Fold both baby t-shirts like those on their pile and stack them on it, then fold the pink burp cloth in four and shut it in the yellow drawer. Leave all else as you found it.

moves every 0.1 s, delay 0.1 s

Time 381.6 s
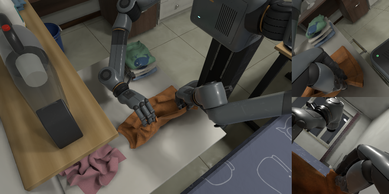C555 R505671338546572448548431446000t517543621i524557624m506556624r487553621e484634456 L543678356506599491556489418000t516462625i524447626m506449626r487453621e623583317

R499501501499500499500 L497499505487493489500e470487501
R499502501 L497500504487493490500
R499501501 L497500504489492491500
R499501501499500500500 L498500503491492492500
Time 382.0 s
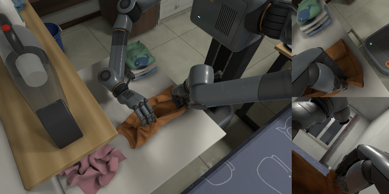C555 R504672338547571448547430447000t517543621i524557624m506556624r487553621e484635457 L542678357521595475560468427000t516462625i524447626m506449626r487453621e610577318

R499501501499500499500 L498500503492492493500
R499501501 L498500503493492494500
R499501501 L498501503495492494500
R499502501499500500500 L498501502495492494500
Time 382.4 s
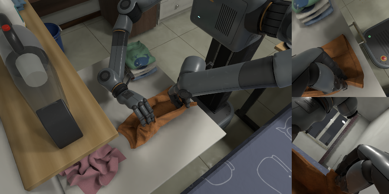C555 R504672338547570447546429447000t517543621i524557624m506556624r487553621e485635457 L542678359534588468564453439000t516462625i524447626m506449626r487453621e598572320

R500502501 L498501502495491495500
R500501501499500499500 L498501502496491495500
R499501502 L498501502497491495500e484494508
R499502501 L499502503497491496500e479484516
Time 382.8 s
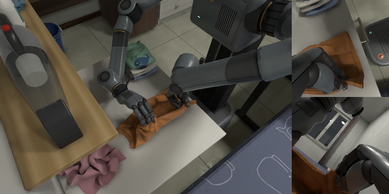C555 R504673339548569446546428448000t517543621i524557624m506556624r487553621e485636457 L541678359547582468567443453000t516462625i524447626m506449626r487453621e591570323

R499502501 L498502502497491496500e475475524
R499502502 L498501501498491496500e476475527
R498502502499500499500 L498501501499491497500e480480525
R499502501 L499501500499491498500e484485521
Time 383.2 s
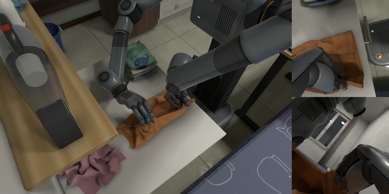C555 R503674340548569446546428448000t517543621i524557624m506556624r487553621e485637457 L541679360556578472569438464000t516462625i524447626m506449626r487453621e581562332

R500502500 L499502500499491499500e487489517
R500501501 L499502500499493499500
R500501501
hold
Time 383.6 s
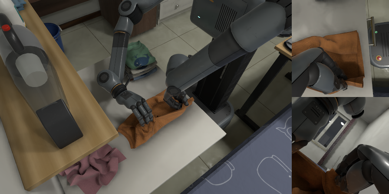C555 R503675340549568445545427449000t517543621i524557624m506556624r487553621e486638457 L540679361560577477572436473000t516462625i524447626m506449626r487453621e575557339

hold
hold
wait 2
L500499501
hold
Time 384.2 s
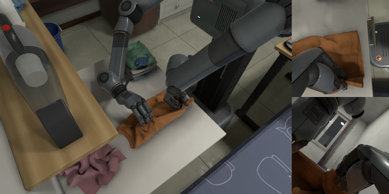C555 R503675340549568445545427449000t517543621i524557624m506556624r487553621e486638457 L540679361560577477572436473000t516462625i524447626m506449626r487453621e575557339

hold
hold
R499501501 L500501502500501500500
R498503502 L499502503500502501500
R498504502 L498503504500503501500
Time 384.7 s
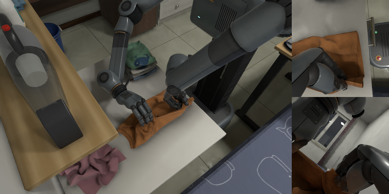C555 R503675340549568445545427449000t517543621i524557624m506556624r487553621e486638457 L540679361560577477571436472000t516462625i524447626m506449626r487453621e575557339

R498504502501500501500 L498503504500503501500
R498505503 L498503503500503501500
R498505503 L498503503501503501500
R498506502 L498504503
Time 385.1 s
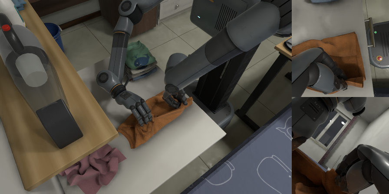C555 R502677341548569446546428448000t517543621i524557624m506556624r487553621e486638458 L539680362558577474571437469000t516462625i524447626m506449626r487453621e573558340

R498506501501500501500 L499504503500501501500
R499506502 L499505502500501501500
R500505502 L499505502
R499505502 L499504501
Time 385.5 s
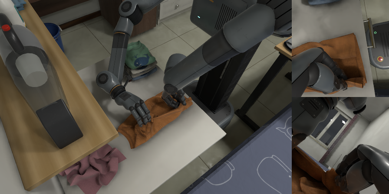C555 R501679342547570447546429448000t517543621i524557624m506556624r487553621e486638458 L538682364556578474571438467000t516462625i524447626m506449626r487453621e572559340

R499504501501500501500 L500504501501501501500
hold
L500501500500500500500
R501500500
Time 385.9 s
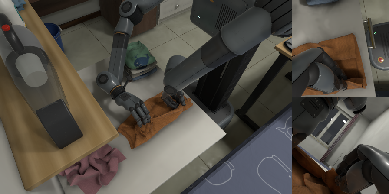C555 R501681342547571447547429447000t517543621i524557624m506556624r487553621e486639458 L538684364555579474571439465000t516462625i524447626m506449626r487453621e571560340

hold
R500500500
hold
Lt503478492i499513495m500507496r500499500
L500499500t502487495i500506497m500502497r500495500
Lt501496498i500498500m500498498r499494500
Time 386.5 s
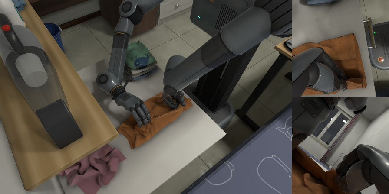C555 R501681342547571447547430447000t517543621i524557624m506556624r487553621e486639458 L538684364556579474571438466000t516462625i524447626m506449626r487453621e571560340

L500498500t501505498i501492499m500491499r499490500
L500497500500501500500t501500499i500499499m500497499r500496500
L499497501t500506500i501494499m500493500r499493500
L499496501500501500500t500504500i500497500m500497500
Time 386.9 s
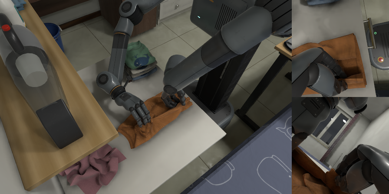C555 R501681342547571447547430447000t517543621i524557624m506556624r487553621e486639458 L538683364556579473571438466004t517463623i524443625m506443624r487444621e571560340

L499495501500501500500t500508500i501493500m500493500r499492500
L497494503501502501500t500504500i500496500m500497500r500496500
L494492506502504503500t500505500i500496500m500496500r500496500
L492489506503504506500i500497500m500497500r500497500
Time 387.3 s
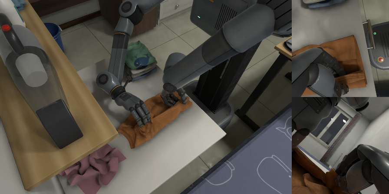C555 R501681342547571447547429447000t517543621i524557624m506556624r487553621e486639458 L537681365554579473571439464016t517470623i525437625m506437624r486436621e572559340

L493487504504504507500
L495486499505504509500m500499500r500500501
L499485494506504510500
L503483488507503511500t500498500i500501500r500505500
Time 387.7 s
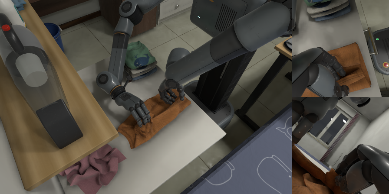C555 R501681342547571447547429447000t517543621i524557624m506556624r487553621e486639458 L534677366546585473573447457021t517472623i525434625m506434624r486434621e579557337

L506482483509502513500t500493499i500503500m500501500r500505500
L508482479510502514500t500497500i500504500m500504500r500502500
L510482477510502515500t500496499m500502500r500503500e577533474
L510482475510502515500t500501501m500501500r500501500e580543481
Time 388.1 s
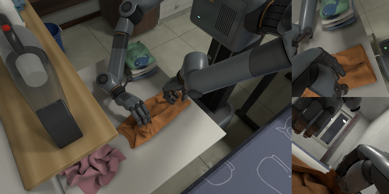C555 R501681342547571447547429447000t517543621i524557624m506556624r487553621e486639458 L535669360526595484580469448015t517468623i525437625m506436624r486438621e603561326

L511483473510501515500t500501500e576544493
L509487478508500511500t501495499i500504499m500502500e553529502
L505494489t500499500i500502500
Lt500498500i500501500m500501500
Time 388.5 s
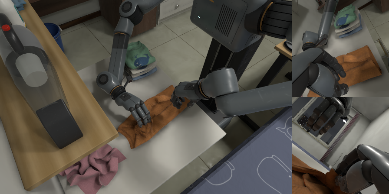C555 R501681342547571447547430447000t517543621i524557624m506556624r487553621e486639458 L539662350505600497582494444013t517467623i525439624m506437624r486439621e633577322

Lt500492498i500504499m500502499
L499500500500500500500t500499500i500501500m500501500
Lt500496499i500503500m500502500
Lt500505502i500498501m500501501
